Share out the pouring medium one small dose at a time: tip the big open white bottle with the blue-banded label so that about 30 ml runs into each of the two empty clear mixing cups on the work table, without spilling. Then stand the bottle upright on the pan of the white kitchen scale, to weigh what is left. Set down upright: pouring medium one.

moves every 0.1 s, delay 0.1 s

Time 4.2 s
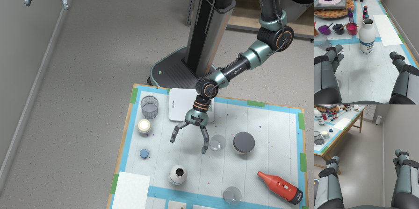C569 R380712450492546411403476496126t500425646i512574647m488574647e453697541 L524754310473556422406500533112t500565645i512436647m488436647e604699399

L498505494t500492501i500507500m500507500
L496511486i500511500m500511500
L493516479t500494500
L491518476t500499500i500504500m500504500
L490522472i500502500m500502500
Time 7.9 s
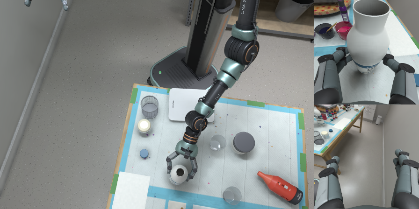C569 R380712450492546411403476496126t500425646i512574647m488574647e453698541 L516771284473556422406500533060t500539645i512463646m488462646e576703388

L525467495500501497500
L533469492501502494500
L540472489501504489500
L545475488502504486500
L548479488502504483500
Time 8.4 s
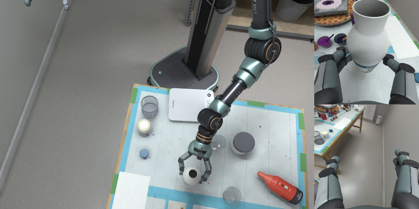C569 R380712450492546411403476496126t500425646i512574647m488574647e453698541 L531757280476560423408510537060t500539645i512463646m488462647e595694382

L546482488501504482500
L544487489501504481500
L543489489501504481500
L542492490501504481500
L540493490500504482500
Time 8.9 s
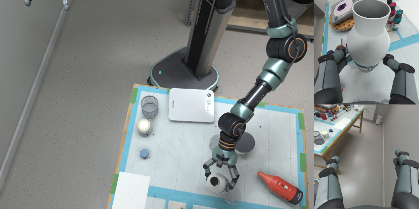C569 R380712450492546411403476496126t500425646i512574647m488574647e453698541 L554750273491567426418538544060t500540645i512463646m488462647e604682375

L540495490500504481500
L539497491500504481500
L538498491500504481500
L537500491499504481500
L536502492499504482500
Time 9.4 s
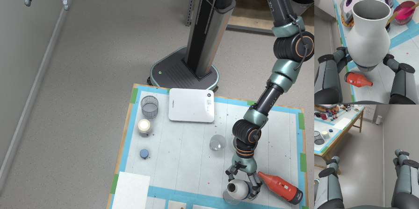C569 R380712450492546411403476496126t500425646i512574647m488574647e453698541 L575750266508567426439562549060t500540645i512463646m488462647e605679373

L533505493499503483500
L529507494499503485500
L524509495498502487500
L518512497498502490500
L511514499499501494500
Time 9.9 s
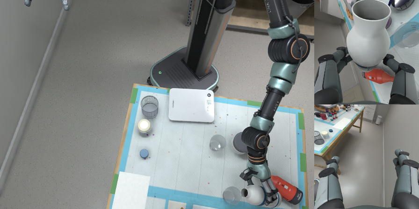C569 R380712450492546411403476496126t500425646i512574647m488574647e453698541 L590755261521561424460577550060t500540645i512463646m488462647e600683374

L505508501500501497500
L502501502
hold
hold
hold
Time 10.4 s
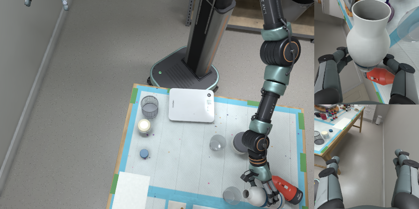C569 R380712450492546411403476496126t500425646i512574647m488574647e453698541 L592759261523560424464578551060t500540645i512464646m488462647e597685374

hold
L499496503
L499496503499500499500
hold
hold
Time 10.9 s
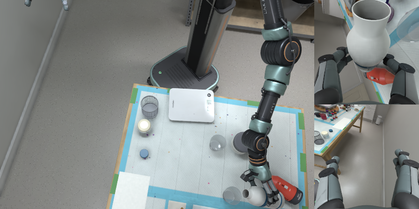C569 R380712450492546411403476496126t500425646i512574647m488574647e453698541 L592758261523560423464578550060t500540645i512464646m488462647e597685374

hold
L502499501499500494500
L503502500499500488500
L502503500498500484500
L500502501498500483500
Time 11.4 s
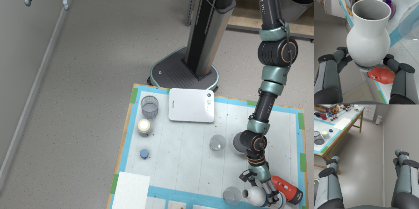C569 R380712450492546411403476496126t500425646i512574647m488574647e453698541 L593759261529556423472582550060t500540645i512464646m488463647e591688374

L500501502498500484500
L500500502498499485500
L500499502499500490500
hold
hold
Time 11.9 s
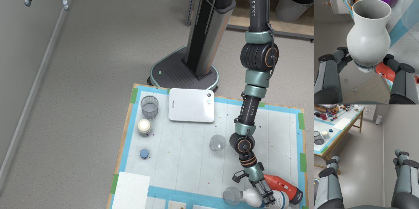C569 R380712450492546411403476496126t500425646i512574647m488574647e453698541 L593761260541547421491588547060t500540645i512464646m488463647e581690373

hold
hold
hold
L499497502
hold
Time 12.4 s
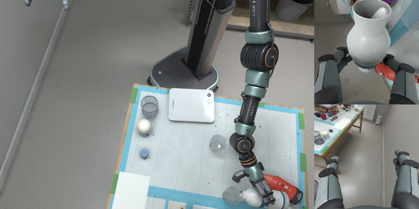C569 R380712450492546411403476496126t500425646i512574647m488574647e453698541 L594761260541546421492588547060t500540645i512464646m488463647e581690373

L499497502499500498500
L500497502499500496500
L500497502499500496500
L499496502500500496500
L500496502500500497500
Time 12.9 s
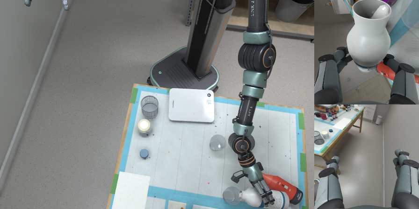C569 R380712450492546411403476496126t500425646i512574647m488574647e453698541 L593761260543544421496588547060t500540645i512464646m488463647e578690372

L500496502499500498500
L500496502499500498500
hold
hold
hold
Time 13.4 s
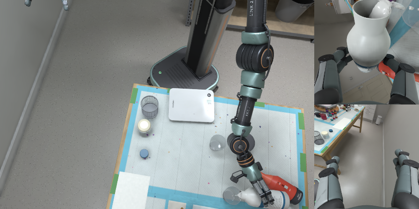C569 R380712450492546411403476496126t500425646i512574647m488574647e453698541 L593760260544542421499589546060t500540645i512464646m488463647e577690372

hold
hold
hold
hold
hold
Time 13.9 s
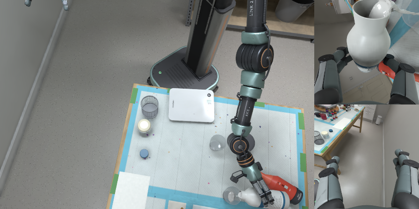C569 R380712450492546411403476496126t500425646i512574647m488574647e453698541 L593760260544542421499589546060t500540645i512464646m488463647e577690372

hold
hold
hold
hold
hold
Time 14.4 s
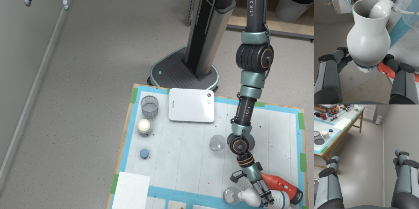C569 R380712450492546411403476496126t500425646i512574647m488574647e453698541 L593760260544542421499589546060t500540645i512464646m488463647e577690372

hold
hold
hold
hold
L500497502500500499500
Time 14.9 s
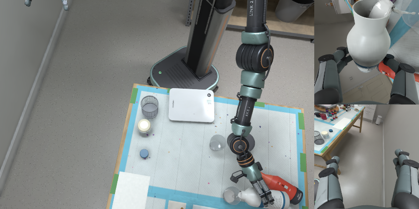C569 R380712450492546411403476496126t500425646i512574647m488574647e453698541 L593760260544542421499589546060t500540645i512464646m488463647e577690372

L500496502500500498500
hold
hold
hold
hold
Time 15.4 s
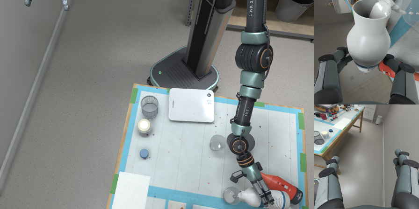C569 R380712450492546411403476496126t500425646i512574647m488574647e453698541 L593760260545542421500588547060t500540645i512464646m488463647e577690372

hold
hold
hold
hold
L501497502500500501500
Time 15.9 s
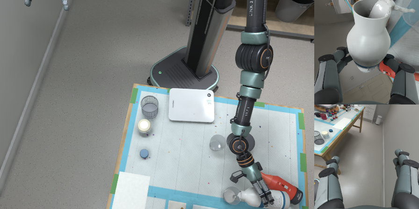C569 R380712450492546411403476496126t500425646i512574647m488574647e453698541 L593760260545542421500588547060t500540645i512464646m488463647e577690372

L501498502500500508500
L502498502501500515500
L502495502501500520500
L501493502502500520500
L499492502502500517500
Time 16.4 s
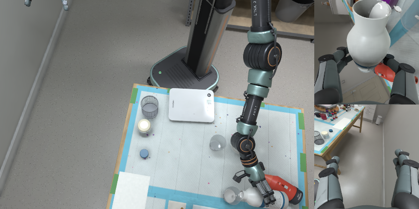C569 R380712450492546411403476496126t500425646i512574647m488574647e453698541 L593760260535552422481585548060t500540645i512464646m488463647e589688374

L498492502501500513500
L498494502500500508500
hold
L499497502500500500500
L500497502
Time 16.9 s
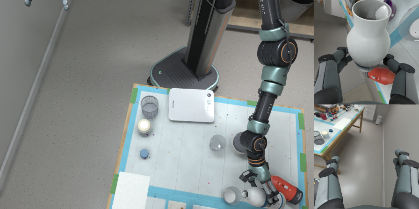C569 R380712450492546411403476496126t500425646i512574647m488574647e453698541 L593759260525558423467580550060t500540645i512464646m488463647e595686374

hold
hold
hold
L501498502
hold
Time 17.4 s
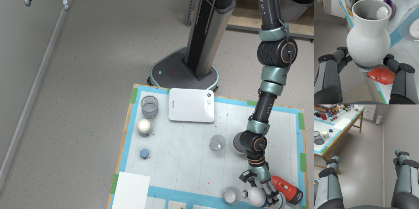C569 R380712450492546411403476496126t500425646i512574647m488574647e453698541 L593759260526558423467580550060t500540645i512464646m488463647e595686374

hold
hold
hold
hold
hold
